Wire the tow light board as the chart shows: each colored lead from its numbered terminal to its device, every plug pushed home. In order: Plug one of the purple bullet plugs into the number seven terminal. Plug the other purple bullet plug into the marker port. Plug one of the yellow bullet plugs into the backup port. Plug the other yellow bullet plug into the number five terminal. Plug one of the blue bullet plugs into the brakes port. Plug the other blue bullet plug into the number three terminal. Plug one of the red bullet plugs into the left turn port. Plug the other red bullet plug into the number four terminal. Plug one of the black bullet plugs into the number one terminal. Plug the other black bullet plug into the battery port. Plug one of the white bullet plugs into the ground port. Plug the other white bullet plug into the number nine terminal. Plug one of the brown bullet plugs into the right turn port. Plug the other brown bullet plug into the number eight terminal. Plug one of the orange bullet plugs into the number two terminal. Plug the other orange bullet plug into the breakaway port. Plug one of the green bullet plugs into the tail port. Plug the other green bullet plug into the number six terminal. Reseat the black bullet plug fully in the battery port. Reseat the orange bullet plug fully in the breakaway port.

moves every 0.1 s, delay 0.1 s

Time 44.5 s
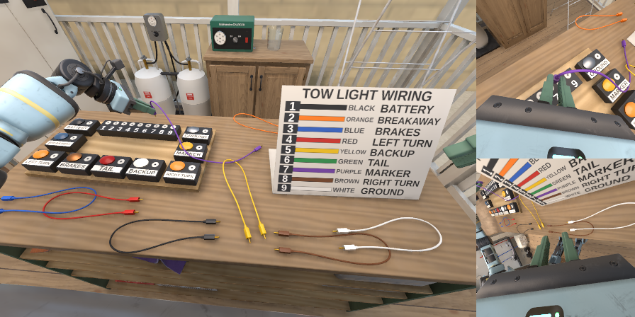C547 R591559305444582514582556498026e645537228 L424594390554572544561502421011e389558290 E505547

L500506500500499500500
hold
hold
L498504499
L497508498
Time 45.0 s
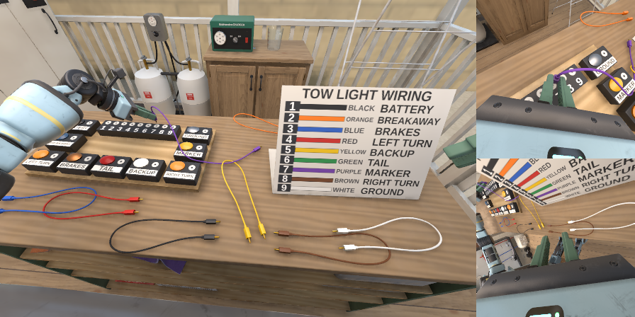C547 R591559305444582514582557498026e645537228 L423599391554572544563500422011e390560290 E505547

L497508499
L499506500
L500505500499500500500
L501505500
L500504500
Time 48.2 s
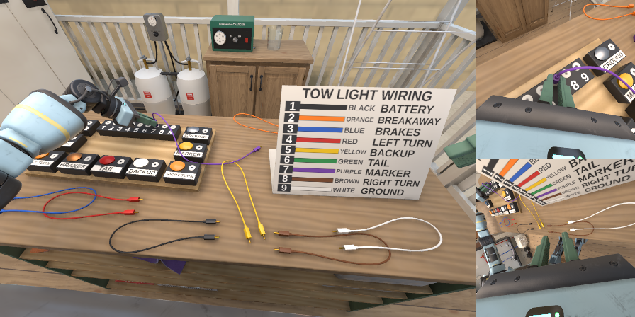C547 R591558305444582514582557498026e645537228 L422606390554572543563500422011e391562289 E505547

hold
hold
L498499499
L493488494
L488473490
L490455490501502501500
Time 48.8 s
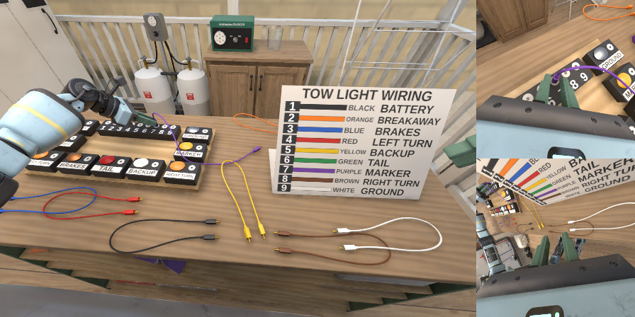C547 R591559305444582514582557498026e645537227 L421603389554572543563500422021e389562288 E505547

L498446492503505503500
L517455493510514508500
L534472492518523513505
L543484492521527516500
L543489493522528517500
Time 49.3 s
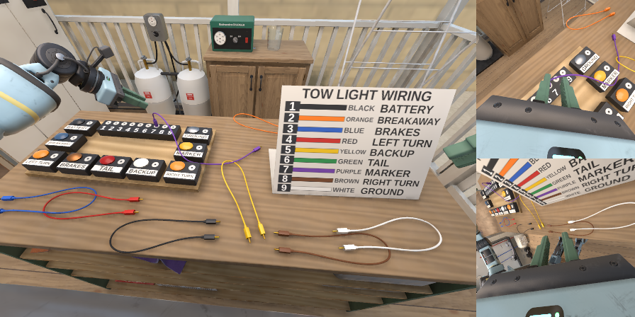C547 R591559305444582514582557498026e645537228 L426581385555572543545518413025e384554286 E505547

L543493493522528517500
L542496492522528517500
L543497492522528517500
L543498493522528517500
L542499493522528517500
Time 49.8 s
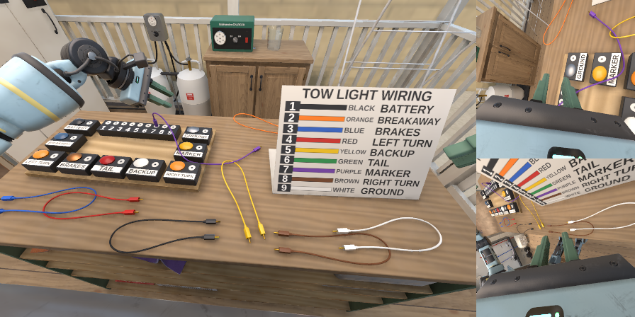C547 R591558305444582514582556498026e645537228 L449577381554572544486559420026e387554289 E505547

L543499493522528517500
L542500493522528516500
L542501493522528517500
L542503492522528517500e518496511
L543504492522528517500
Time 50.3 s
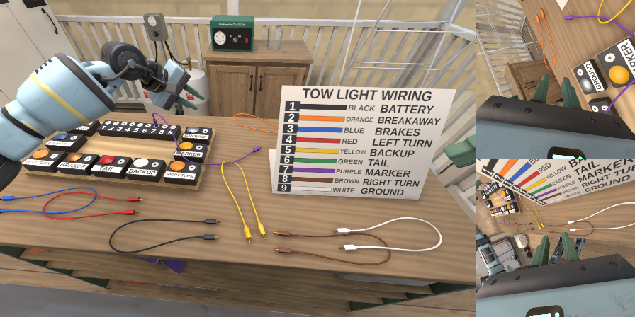C547 R591558305444582514582556498026e645537228 L472577378555571544434569470026e395554295 E505547

L543507493522528517500
L543510493522528517500
L542514493522527517500
L542519493522527517500
L542528493522528517500
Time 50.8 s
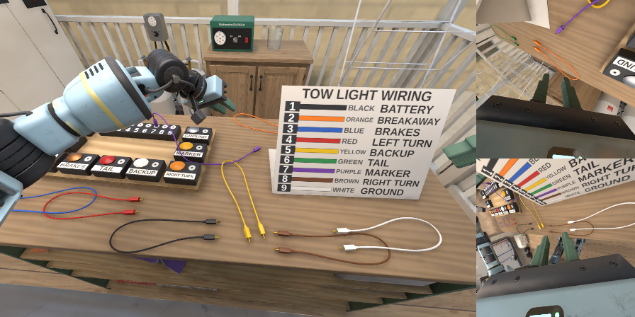C547 R591559305444582514582556498026e645537228 L495582374555571544417543534026e407554300 E505547

L540537494521526516500
L533549495517522513500
L525554496513516510500e520519501
L513548498508509506500
L506534499503504502500
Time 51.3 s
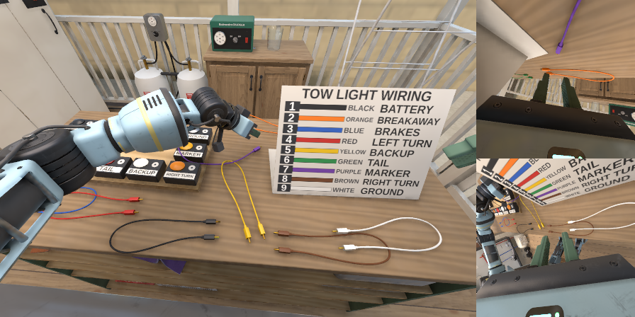C547 R591559305444582514583556498026e645537228 L514603371555571544435504576026e420561303 E505547

L501518500501501500500
L500506500
hold
hold
L500509502
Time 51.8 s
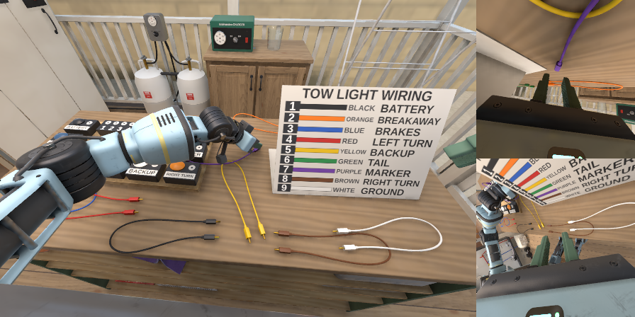C547 R591558305444582514582557498026e645537228 L515612371555570544437500578026e422565302 E505547

L501517503500499500500
L501518502
L501512501
L500508500
L500506500
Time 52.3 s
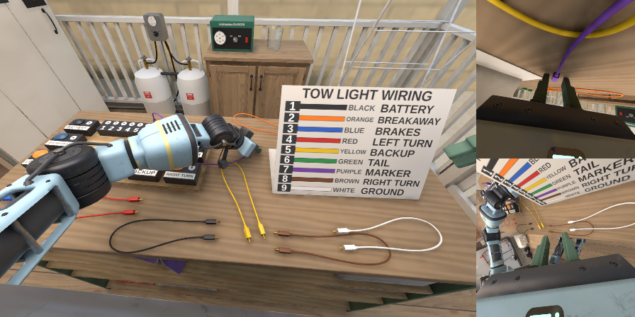C547 R591558305444582514582557498026e645537228 L516619371555571545437500577026e424568302 E505547

hold
hold
hold
L500501500499500500474
hold
hold
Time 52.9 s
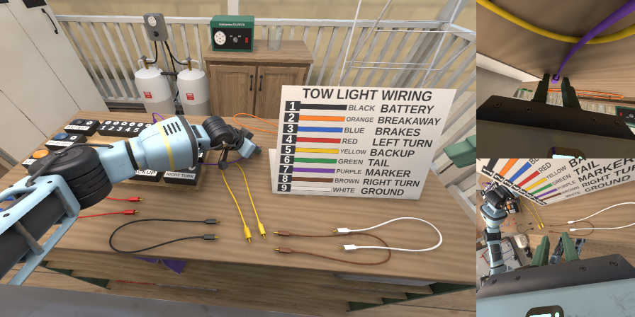C547 R591558305444582514582557498026e645537228 L516620371555571544437501578017e425569302 E505547

hold
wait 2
L500498501
L500493501
L500483500
L500475499501500501500
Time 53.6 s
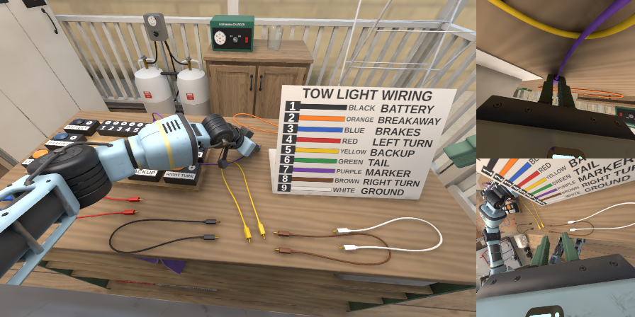C547 R591558304444582514582557498026e645537228 L516618371555571544437501577011e425568302 E505547

L499465499501500502500
L496457499502502505500
L487449498506505513500e493461507
L479448496509508522500
L473455495511511530500
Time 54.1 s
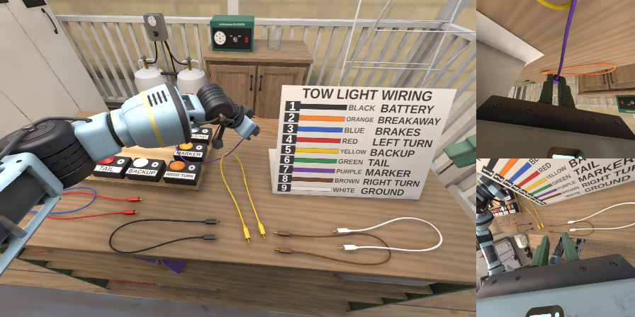C547 R591558305444582514582557498026e645537228 L512596371547575547441487580011e421556304 E505547

L468469494510513534500
L466480494508514536500
L466486494505515537500
L467491493503516537500
L467494493500516537500
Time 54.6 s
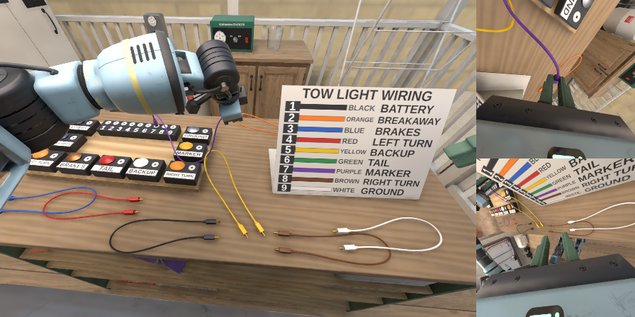C547 R591558305444582514582557498026e645537228 L495582368508585551485450585011e421535305 E505547

L466497493497515537500
L466499493495515537500
L467504493492515536500
L468510493490514535500e516490500
L469523493488512533500
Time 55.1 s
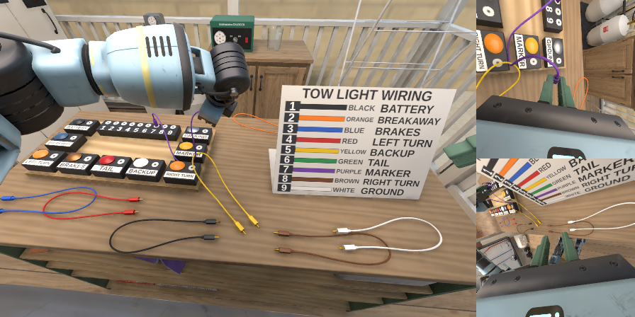C547 R591558305444582514582557498026e645537228 L477582364466581547541468585011e427526304 E505547

L471534493487511530500
L481538496490507520500
L492532499495503509500
L498519499
hold
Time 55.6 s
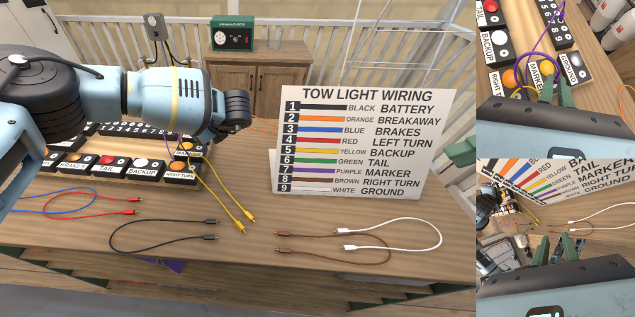C547 R591559305444582514582556498026e645537228 L467599361443572541559501580011e434531306 E505547

hold
hold
L500504501501500500500
L500508502
L500508501501500501500
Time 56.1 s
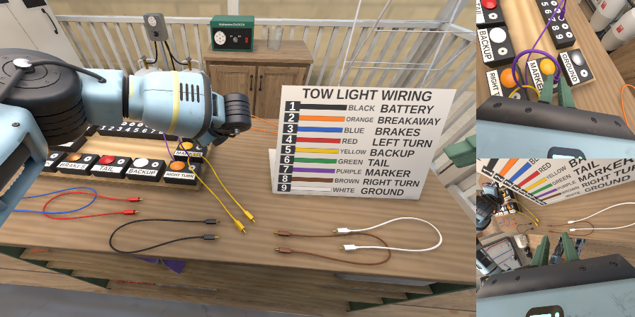C547 R591558305444582514582557498026e645537228 L467600361444571542559500581011e433532306 E505547

L500506501
L500505500
L500505500
L501504500
L500505500
